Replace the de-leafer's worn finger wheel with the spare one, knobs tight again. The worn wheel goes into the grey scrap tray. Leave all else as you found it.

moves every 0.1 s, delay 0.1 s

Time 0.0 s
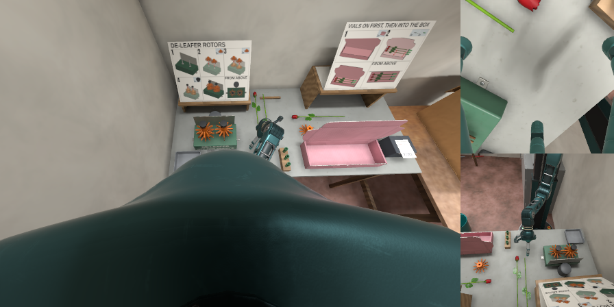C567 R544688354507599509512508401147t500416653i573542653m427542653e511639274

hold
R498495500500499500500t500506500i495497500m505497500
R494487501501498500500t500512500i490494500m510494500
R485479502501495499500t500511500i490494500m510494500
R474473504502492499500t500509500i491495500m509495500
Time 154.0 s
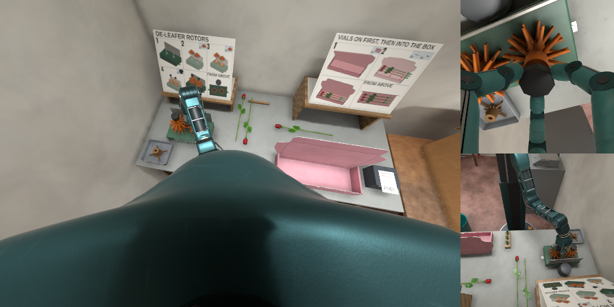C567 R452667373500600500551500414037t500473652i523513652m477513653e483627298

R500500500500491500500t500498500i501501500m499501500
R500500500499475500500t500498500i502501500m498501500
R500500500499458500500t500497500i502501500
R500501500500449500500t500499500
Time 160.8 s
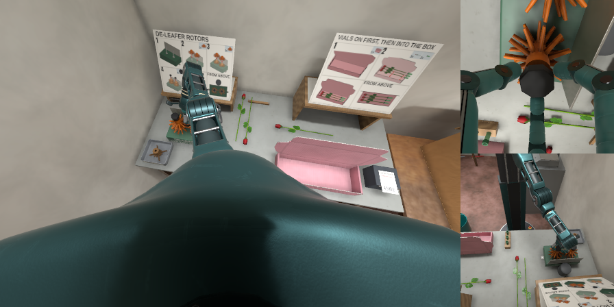C568 R452668373500600500549500587039t500472653i524514653m476514653e478595326

R500500500500502500500t500502499i497498499m504498498
R500500499500505500500t500508497i490494496m512493495
R500500500500514500500t500511495i486492493m516491493
R500500500500532500500
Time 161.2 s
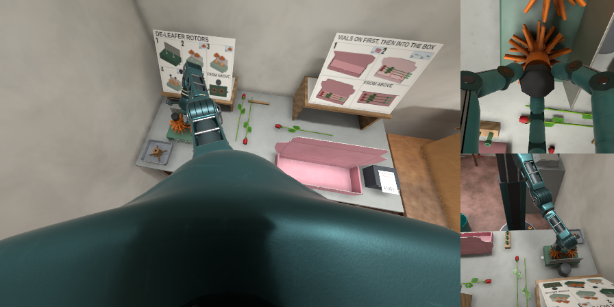C568 R452668373500600500554500584036t500474652i523513653m477513653e479599324

R501500500500546500500
R501500500501553500500i486492494m515491493
R501500500500555500500t500512495i484491493m517490492
R501500500500556500500t500514495i482490492m519489491
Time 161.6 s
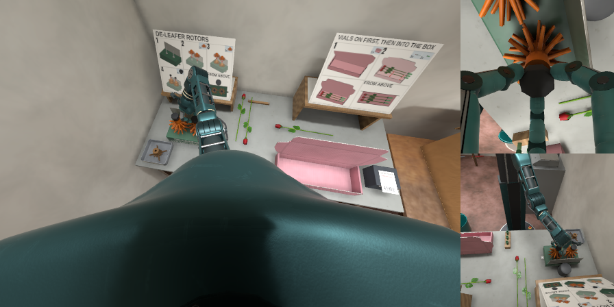C568 R452668373501600500598499522035t500474652i523513652m477513652e485616313

R501500499501557500500t500514494i481489491m520489490
R500500499501557500500
R500500499501556500500
R500500499501556500500
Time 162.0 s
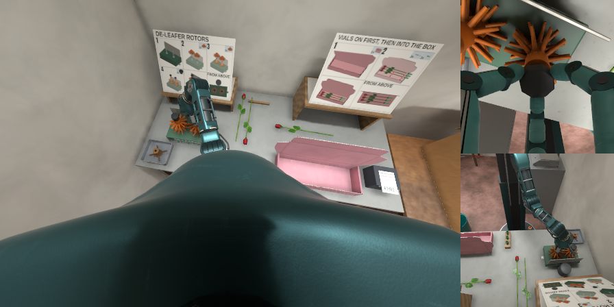C568 R452668373500600499587499451035t500474652i522513652m478513652e485625301

R500499499501546500500
R500499500501524500500
hold
R500499500500501499500t500512495i484491492m517490492
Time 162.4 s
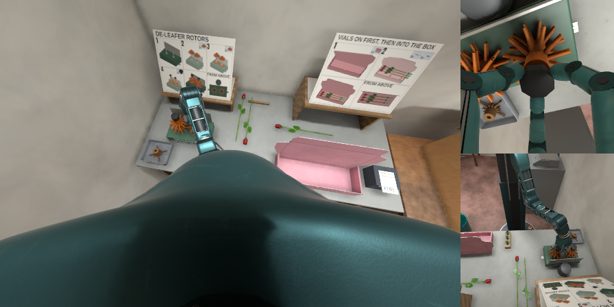C568 R452668373499600500551500414035t500474652i522513652m478513652e483628298

Rt500510496i486492493m515491493
Ri487493494m514492494
Rt500505498i493496497m508495497
Rt500501500i499499500m501499500
R500500499500498500500t500499500i501500500m499500500
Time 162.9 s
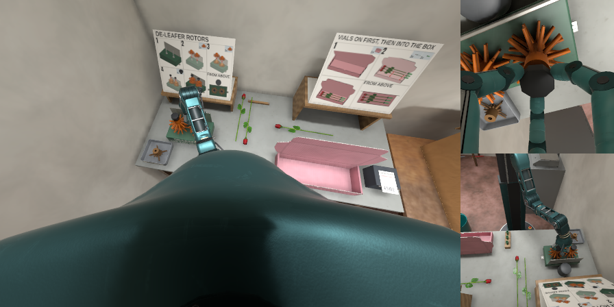C568 R452668373500600500551500414036t500474652i523513652m477513653e483627298

R500500499500495500500t500499500m499501500
R500500499500485500500t500498500i501501500m499501500
R500500500500468500500t500498500i502501500m498501500
R501500500500454500500t500497500i503501500m498501500
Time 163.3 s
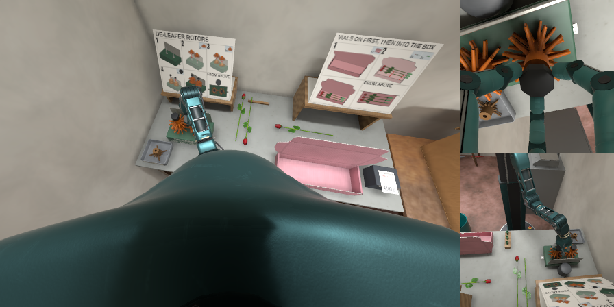C567 R452668372500600500565500424040t500471652i525514653m476514653e484627300

R501500501500447500500t500499499
R500500501500445500500t500499500m498501500
R500500501500444500500
R500500501499444500500
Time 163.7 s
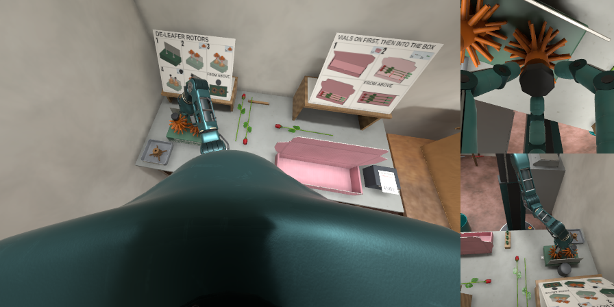C568 R452668372501600500600499492045t500469652i527516653m473515653e485619309

R500499501499444500500t500499500
R500499500499447501500
R499500500500453501500
R499500500500457500500
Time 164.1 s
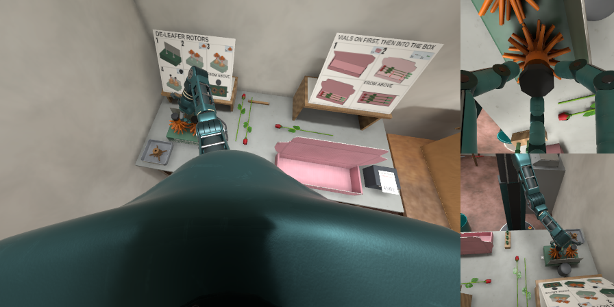C568 R452668373500600500575500566046t500468652i527516653m473516653e481604322

R500499500500471500500
R500499500499487500500
R500500499
hold
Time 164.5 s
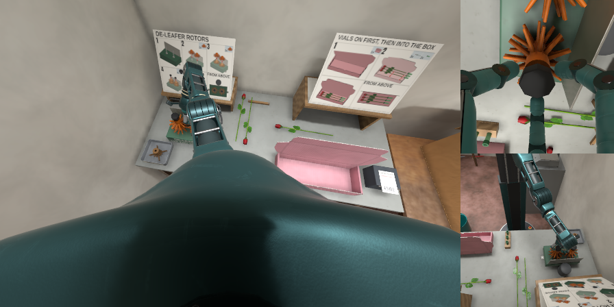C568 R452668373500600500548500588046t500468652i527516653m473516653e478594327

hold
Ri499499500m502499500
R500501500t500505501i495497500m505497500
R500501500501501500500t500505500
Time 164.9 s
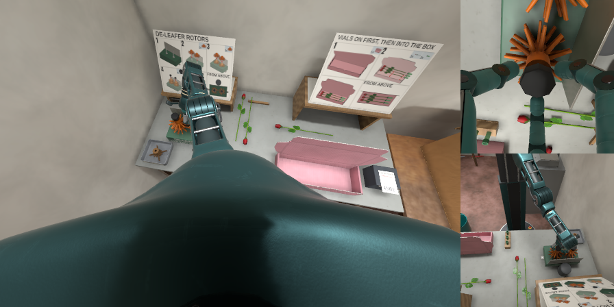C567 R452668373500600500549500587043t500469653i526515653m474515653e478594327

R500500500501502500500t500505500i495497500m505497500
R500500499500504500500t500506500i499499500m501499500
R500500500499507500500t500503499i495497498m506497498
R500500500500517500500t500509496i487493494m513492494
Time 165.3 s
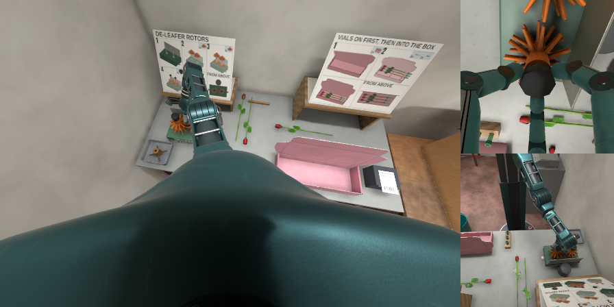C567 R451668373500600500554500584038t500474653i524514653m476514654e479597325

R501500500500527500500t500513494i480489490m521488490
R501500500500538500500t500515494i480488490m521488489
R501500500500547500500
R501500500501552500500
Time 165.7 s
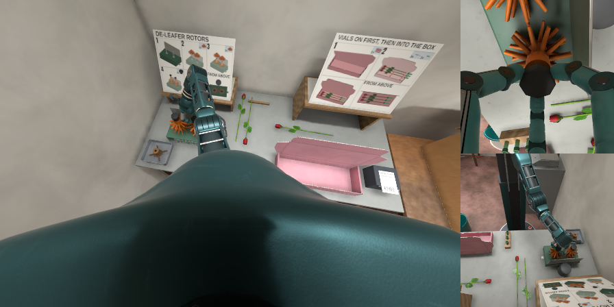C568 R452668373500600500589500545035t500474652i523513652m477513653e483611317

R501500500501553500500
R501500500500552500500t500514494
R501500500500552500500
R501500499501552500500
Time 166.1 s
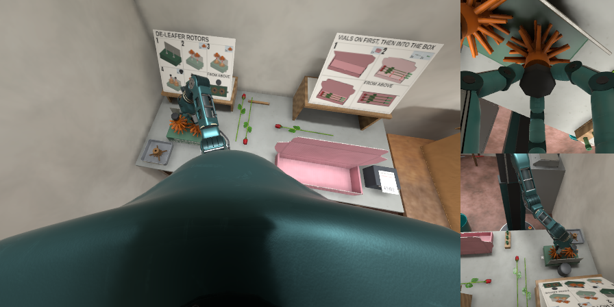C568 R452668373500600499592500461035t500474652i523513652m477513653e485623305

R500499499501549500500
R500499500500531500500
R500499500500511500500
hold
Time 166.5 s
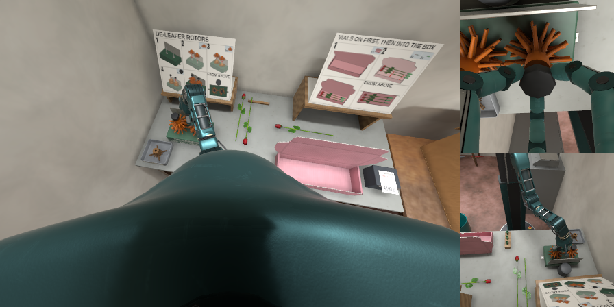C568 R452668373500600500572500430035t500474652i523513652m477513653e484626300

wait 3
R501498499
hold
hold
Rt500511496i485492493m516492493
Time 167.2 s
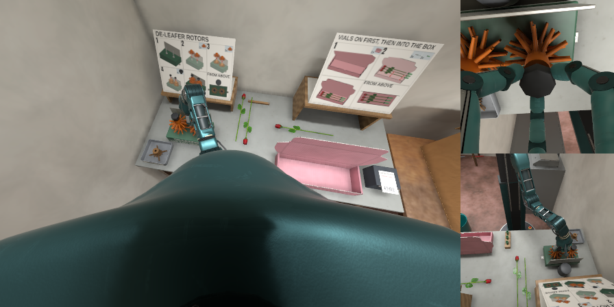C568 R452668372500600500572500430035t500474652i523513652m478513653e484627299

R501498499500499500500t500504499i495497498m506497498
R501498499500497500500t500499500i501500500m499500500
R501499499500493500500t500499500m499501500
R501499499500483500500t500498500i501501500m499501500
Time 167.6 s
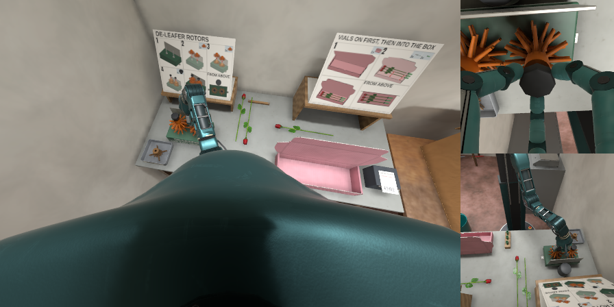C568 R452668373500600500575500434039t500472653i524514653m476514653e485626300

R500499500500472500500i502501500m498501500
R500500500500461500500t500497500i503502500m497502500
R500501500499453500500t500497499
R500500501499449500500t500498500
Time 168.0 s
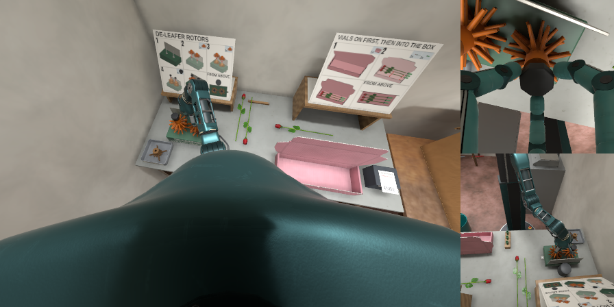C567 R452668372500600500598500482045t500469653i527515653m473515653e485622307

R500499501500448500500
R500500500500448500500
R500500500500449500500
R499499500500452500500
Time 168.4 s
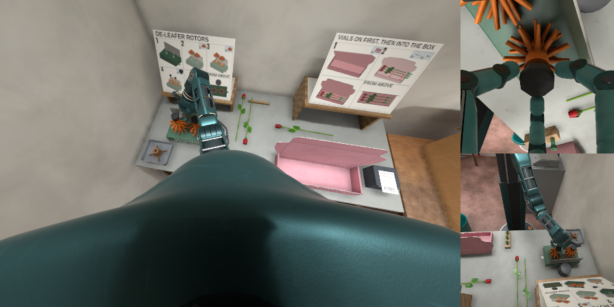C568 R452668372501600501583499556046t500468653i527516653m473516653e483609318

R499499501499455500500
R500499500499468500500
R500499499499485500500
hold
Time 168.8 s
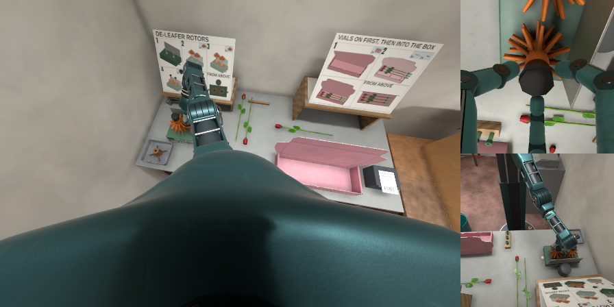C568 R452668372500600500549500587046t500468653i527516653m473516653e478596326

hold
hold
hold
hold
R500501501
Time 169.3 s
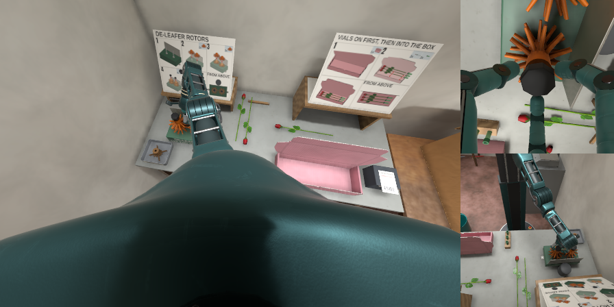C567 R452668372500600500549500587046t500468653i527516653m473516653e478595326

hold
R500500500
hold
hold
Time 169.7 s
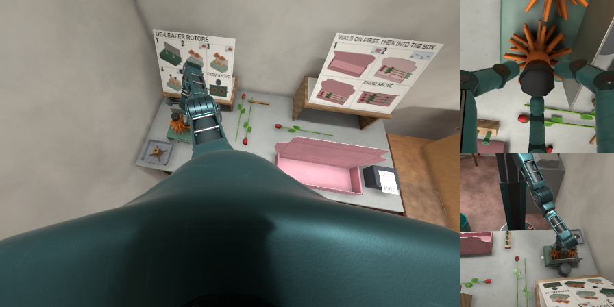C567 R452668373500600500549500587046t500468653i527516653m473516653e478594327

Rt500504500i497498500m504498500
Rt500506500i495497500m506497500
Rt500506500
Rt500506500i495497500m506497500
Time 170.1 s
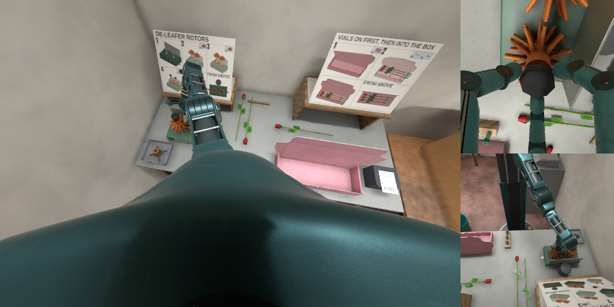C567 R452668373500600500549500587038t500473653i524514653m477514654e478594327

Rt500506498i492496497m509495496
Rt500515493i481489490m520488489
Rt500524488i471483482m530483481
Rt500525487i469482481m531482480
R500500500501501500500i470483481
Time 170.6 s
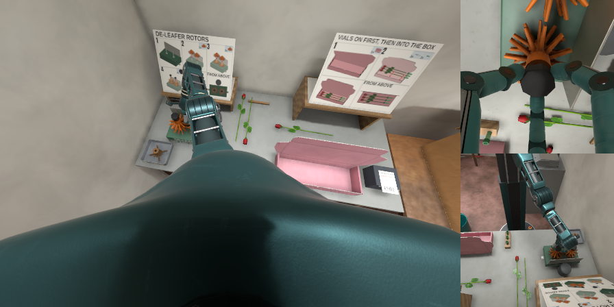C568 R452668372500600500549500587034t500475652i523513652m478513653e478594327

R500500501501504500500
R500500501500511500500
R500500501500525501500
R500500501500538501500
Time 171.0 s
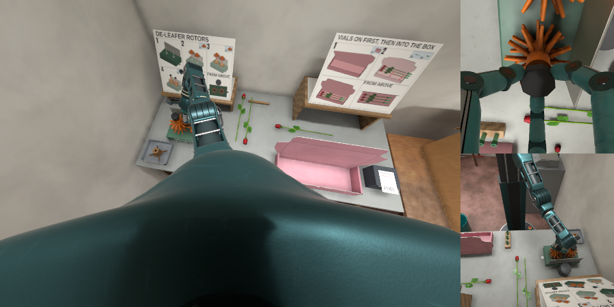C567 R452668373500600500565500576034t500475652i523513652m478513653e480601323

R500500501501548500500
R500500501501553500500
R501500501501556500500
R501500500500552501500
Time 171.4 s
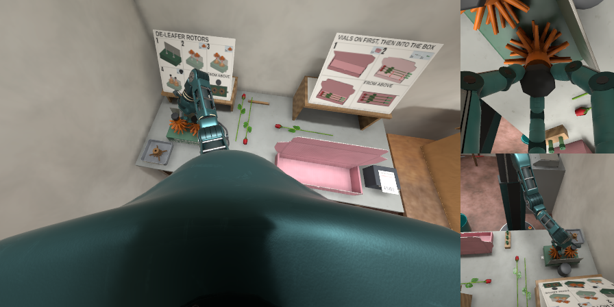C567 R452668373501600500599499511034t500475652i523513652m478513653e485617311

R501500500500537501500
R501500500500522500500
R500500500501516500500
R501500500501514500500
